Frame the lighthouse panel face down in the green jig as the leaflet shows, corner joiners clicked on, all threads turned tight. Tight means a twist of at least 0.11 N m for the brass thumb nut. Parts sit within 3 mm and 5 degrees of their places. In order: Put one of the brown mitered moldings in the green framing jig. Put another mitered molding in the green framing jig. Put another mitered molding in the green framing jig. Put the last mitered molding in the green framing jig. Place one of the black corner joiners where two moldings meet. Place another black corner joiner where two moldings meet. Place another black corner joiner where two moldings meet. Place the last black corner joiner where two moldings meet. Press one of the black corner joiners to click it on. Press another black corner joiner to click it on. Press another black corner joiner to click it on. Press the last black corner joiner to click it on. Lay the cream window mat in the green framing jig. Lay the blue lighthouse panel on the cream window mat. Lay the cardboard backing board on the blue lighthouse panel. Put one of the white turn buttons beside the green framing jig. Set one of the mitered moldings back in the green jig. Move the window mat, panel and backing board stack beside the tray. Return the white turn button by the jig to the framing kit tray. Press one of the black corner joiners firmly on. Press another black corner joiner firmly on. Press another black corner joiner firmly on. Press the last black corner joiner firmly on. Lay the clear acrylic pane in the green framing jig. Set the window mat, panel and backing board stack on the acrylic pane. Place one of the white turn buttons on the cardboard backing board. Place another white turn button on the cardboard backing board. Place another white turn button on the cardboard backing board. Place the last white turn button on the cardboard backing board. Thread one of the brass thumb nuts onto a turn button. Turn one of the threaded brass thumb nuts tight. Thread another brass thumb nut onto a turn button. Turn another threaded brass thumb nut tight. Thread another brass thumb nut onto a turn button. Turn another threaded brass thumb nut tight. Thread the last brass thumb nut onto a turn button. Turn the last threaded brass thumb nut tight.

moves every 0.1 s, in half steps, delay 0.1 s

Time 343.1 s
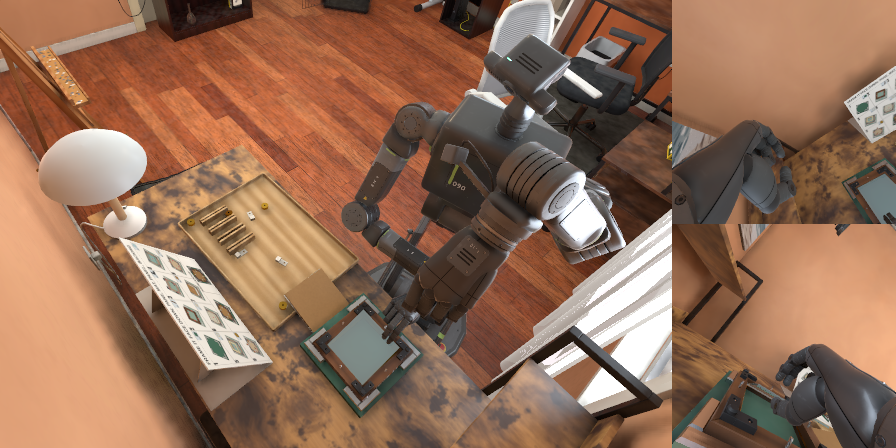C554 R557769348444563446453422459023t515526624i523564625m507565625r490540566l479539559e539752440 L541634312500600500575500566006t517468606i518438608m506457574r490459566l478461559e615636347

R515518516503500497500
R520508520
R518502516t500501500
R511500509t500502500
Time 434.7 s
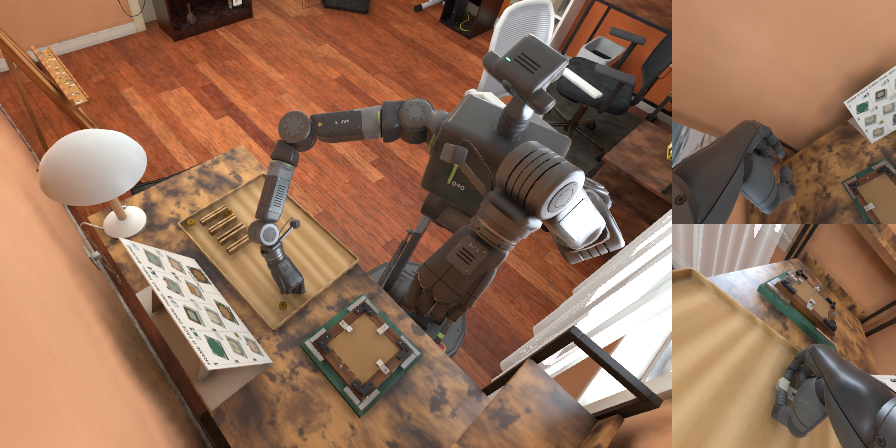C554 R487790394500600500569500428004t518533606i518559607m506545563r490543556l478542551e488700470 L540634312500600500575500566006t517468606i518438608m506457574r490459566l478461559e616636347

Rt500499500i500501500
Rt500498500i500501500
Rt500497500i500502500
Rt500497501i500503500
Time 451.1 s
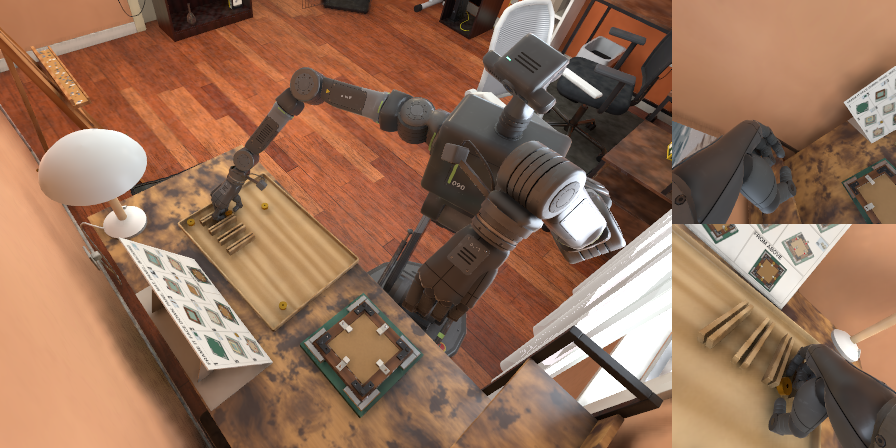C554 R430788459499600500428499431020t517522607i517572607m507543574r490540566l479539559e495686503 L541634312500600500575500566006t517468606i518438608m506457574r490459566l478461559e616636347

Rt501505499i501495500
Rt501505500
Ri501495500
Ri500495500m501500500
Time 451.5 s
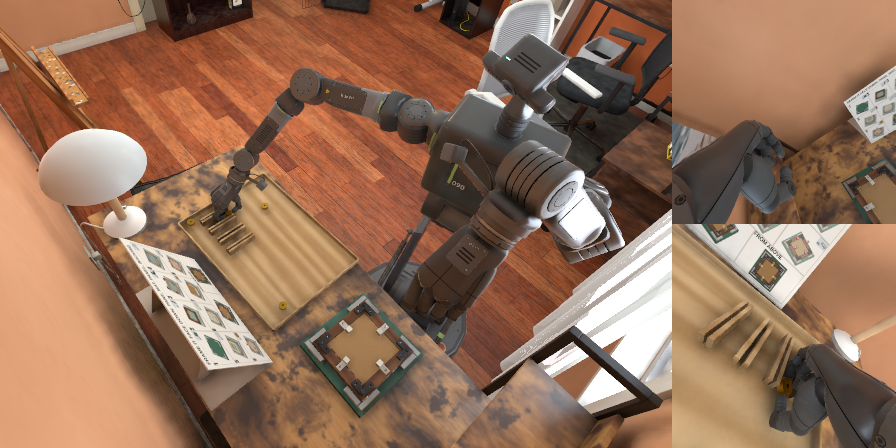C554 R430788459499600500428499431014t517526606i518568607m506544574r490540566l479539559e495686503 L540634312500600500575500566006t517468606i518438608m506457574r490459566l478461559e616636347

Rt500502500i500495500
Rt500501500i499500500
Rt500500499i500499499m500500499
Rt501503498i501496498m500500497r500500498l500501498
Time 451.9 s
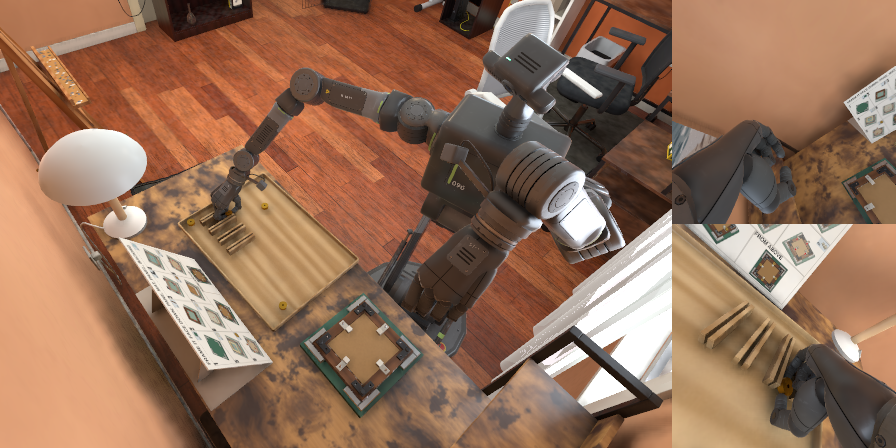C554 R430788459499600500428499430012t517527607i518565608m506543574r490540566l479539559e495686503 L541634312500600500575500566006t517468606i518438608m506457574r490459566l478461559e616636347

Rt500505498i501494498r500500497l501500497
R503498503i501495498m500500497l501501497
Rt500506499i501493498m500500497r500500497l501501497
Rt501506498m500500497r500500497
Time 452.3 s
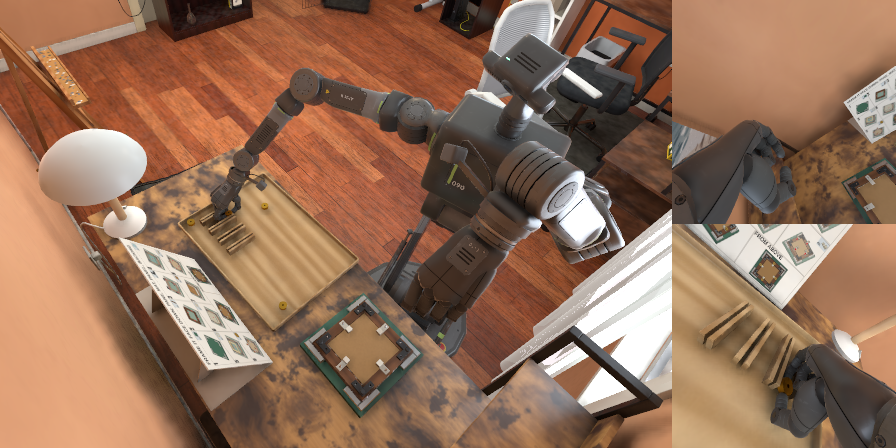C554 R429788459499600500428499430010t517529606i518563607m506544571r490540562l479540556e495686503 L540634312500600500575500566006t517468606i518438608m506457574r490459566l478461559e616636347

Rm500500497l500500498
Ri501493497m500500497r500500497l500500498
hold
R503482503t500505498m500500497r499501497l500501498
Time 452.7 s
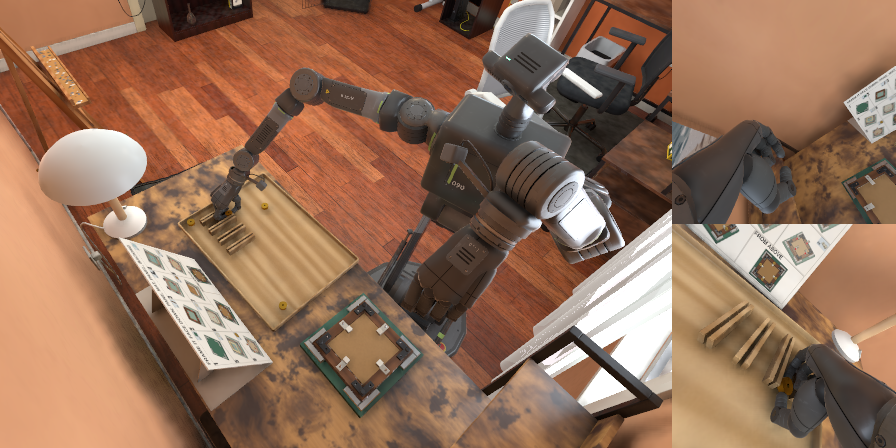C554 R430788459499600500428500430009t518529606i518563608m506544568r491540559l479540553e495686503 L540634312500600500575500566006t517468606i518438608m506457574r490459566l478461559e616636347

R503454500
R508432494498498499500t500504498i501494497m500500497
R520428483t500502499i501496498r500502499l500501499
R539442465500494500500t500501499r500501500l500500501
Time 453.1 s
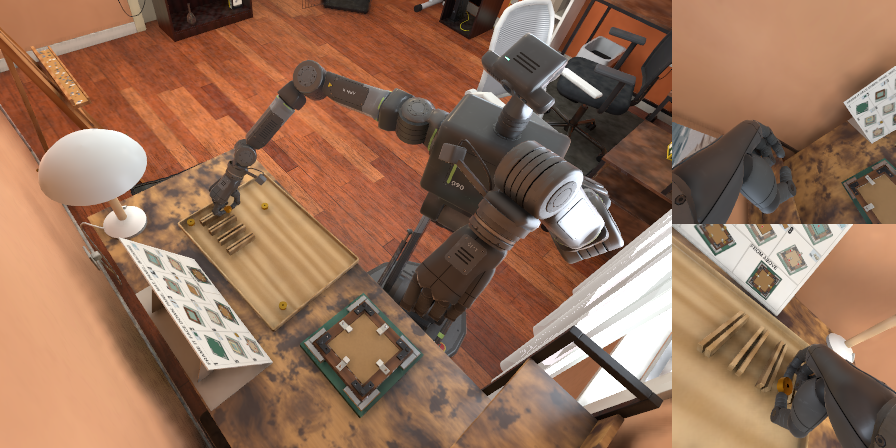C554 R431779458500600500429500430010t518529607i518564608m506544564r490542557l478541552e498682510 L540634312500600500575500566006t517468606i518438608m506457574r490459566l478461559e616636347

R558464442502490501500m500500501r500500501
R576484425500488500500m500500502r500500502
R581494417500488500500
R584498416500486500500t499502499
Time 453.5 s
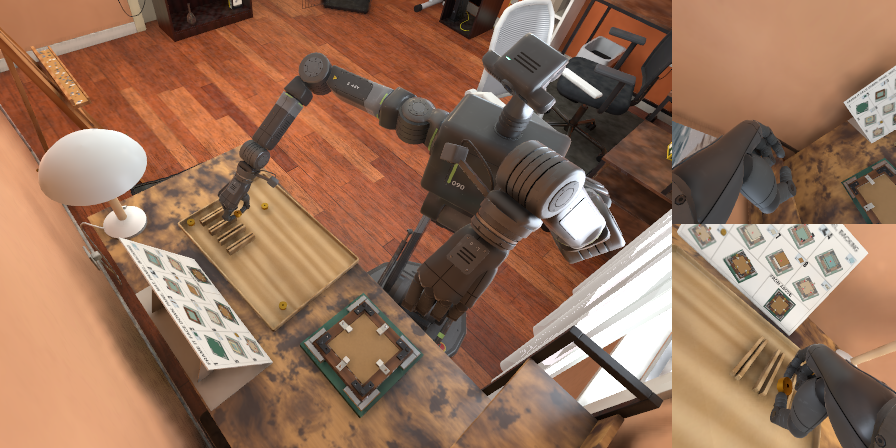C554 R443774445500600500434500425010t518529607i518564608m506544566r490542558l478541553e500681512 L541634312500600500575500566006t517468606i518438608m506457574r490459566l478461559e616636347

R585498415500486500500i501494498
R584498416498486499500i501495498m500500499r500500499
R582496418498486499500
R584498416498486499500i500496499m501500500r499500500
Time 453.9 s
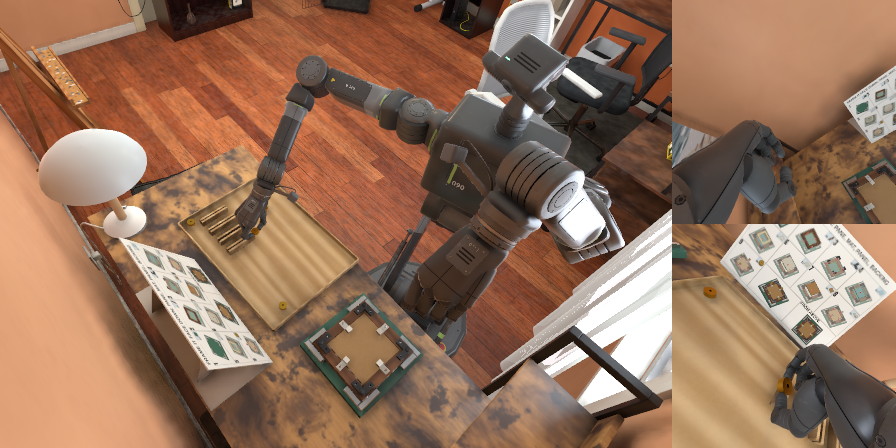C554 R460774428500600500442500419010t517529607i518563608m506544565r490542558l478541553e498682508 L541634312500600500575500566006t517468606i518438608m506457574r490459566l478461559e616636347

R582498418500486500500m500500501r500500501l501500501
R582498418500486500500i500496498
R582498418500486500500t500501499m500500501
R582498418500488500500
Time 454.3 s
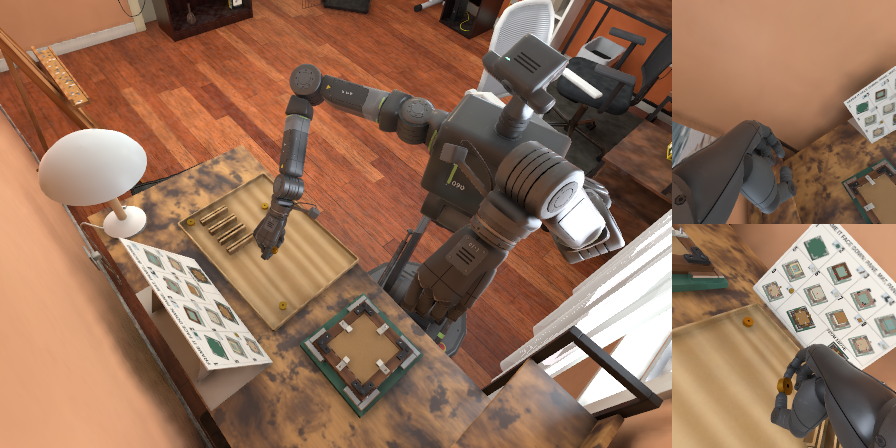C554 R473774414500600500449500414010t517529607i518564608m506544566r490542559l479541554e494684502 L540634312500600500575500566006t517468606i518438608m506457574r490459566l478461559e616636347

R582498418500486500500
R584496419500486500500
R584496419500486500500
R582498418500486500500
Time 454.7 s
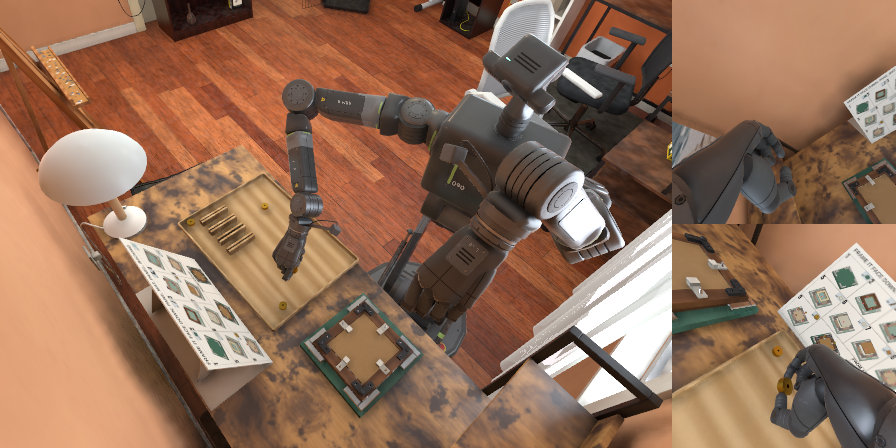C554 R489774397500600500457500410010t517529607i518563608m507544566r490542559l479541554e489688490 L540634312500600500575500566006t517468606i518438608m506457574r490459566l478461559e616636347

R582498418500486500500
R581496419500488500500
R582496421500488500500
R581498419500486500500
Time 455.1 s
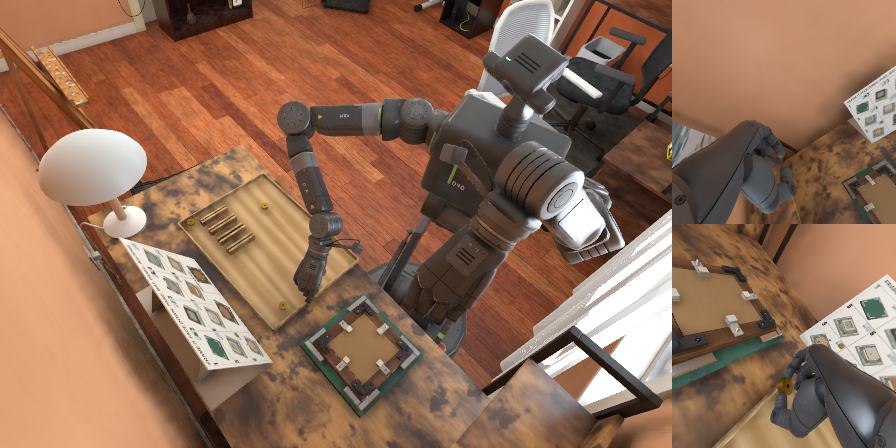C554 R507774378500600500466500406010t517529607i518563608m507544566r490542559l479541554e487695469 L540634312500600500575500566006t517468606i518438608m506457574r490459566l478461559e616636347

R581498419500486500500e508522403
R577496424499488502500e511516409
R568496434497488500500e514514420
R549498453
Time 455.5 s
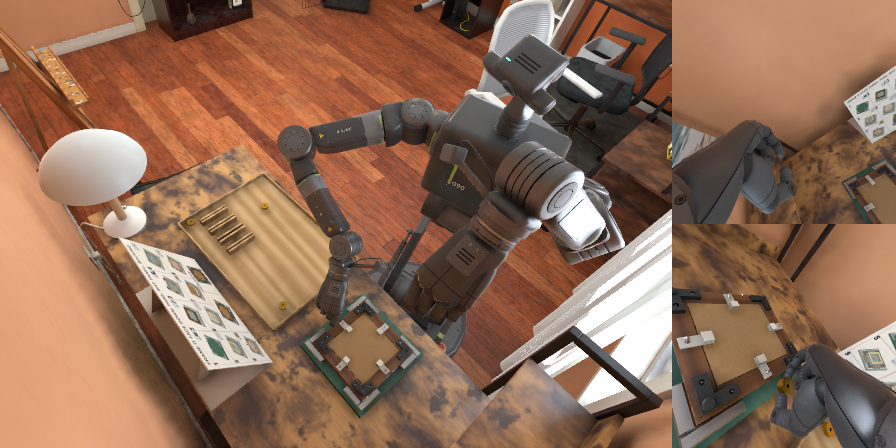C554 R522774363500600500475500403010t517529607i518563608m507544566r490542559l479541554e489699450 L540634312500600500575500566006t517468606i518438608m506457574r490459566l478461559e615636347

R525496477500496500500
hold
hold
hold
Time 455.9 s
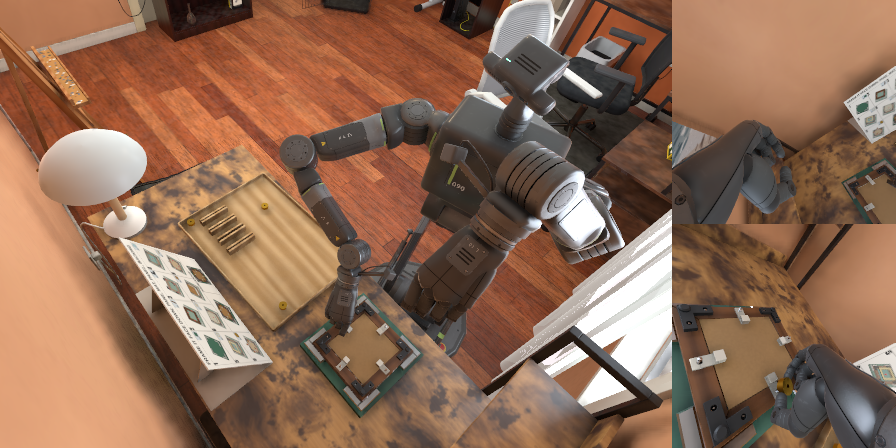C554 R525774360500600500477500403010t517529607i518563608m507544566r490542559l479541554e490700447 L540634312500600500575500566006t517468606i518438608m506457574r490459566l478461559e615636348

hold
hold
R502500501
R500500503
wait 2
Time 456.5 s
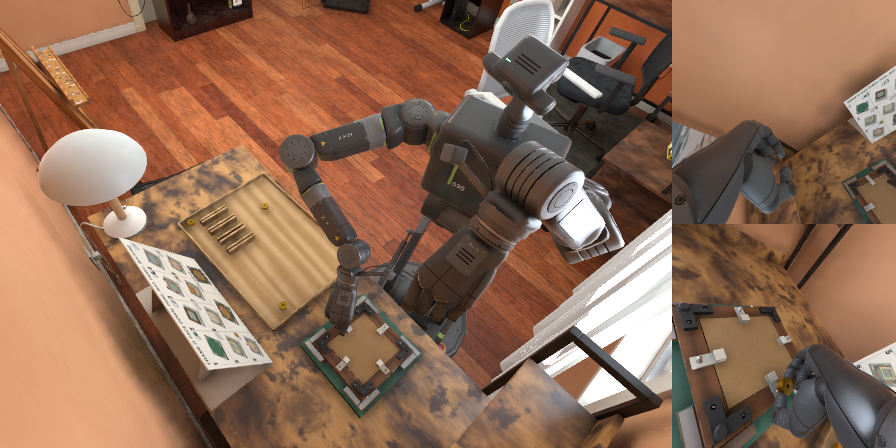C554 R525775360500600500476500403010t517529607i518563608m507544566r490542559l479541554e490700447 L540634312500600500575500566006t517468606i518438608m506457574r490459566l478461559e615636348

hold
R502502501
R502506501
R502508501
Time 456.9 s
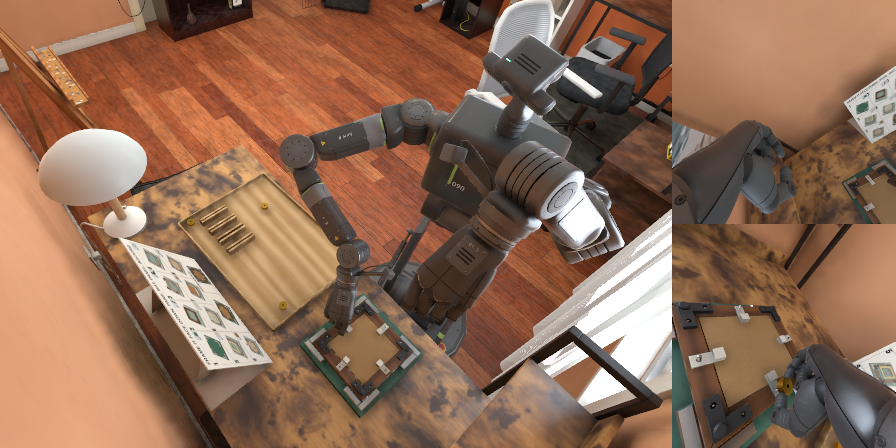C554 R525775360500600500477500403010t517529607i518563608m507544566r490542559l479541554e490701447 L540634312500600500575500566006t517468606i518438608m506457574r490459566l478461559e615636348

R503506500
R503508500
R502508501t500502499
R500508500t500503499i501495499
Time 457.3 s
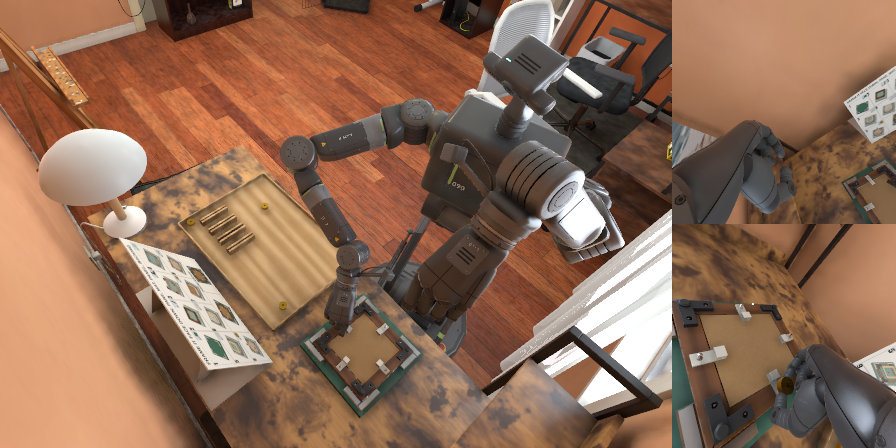C554 R525776360500600500477500403010t518529606i518563607m507544566r490542559l479541554e490701447 L541634312500600500575500566006t517468606i518438608m506457574r490459566l478461559e615636348

Ri501495499m500500499r500500499l500500499
R499504502t500504498i501494498m500500498r500501498l500500498
Rm500500497
Rt500505498i501493498m500501498r500501498l500501499
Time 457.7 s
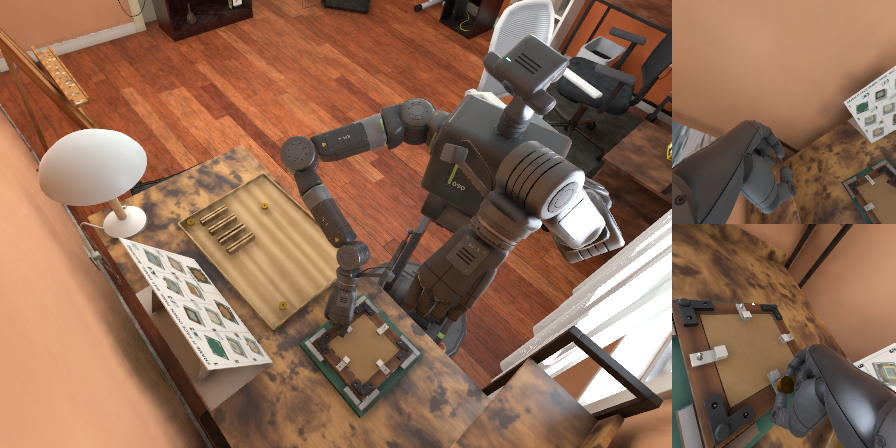C554 R525777360500600500477500403009t518529606i518563607m507544564r490543557l478541552e490702447 L541634312500600500575500566006t517468606i518438608m506457574r490459566l478461559e615636348

R499502502t499505498l500501499
R499498502
R500496500m500500499
hold
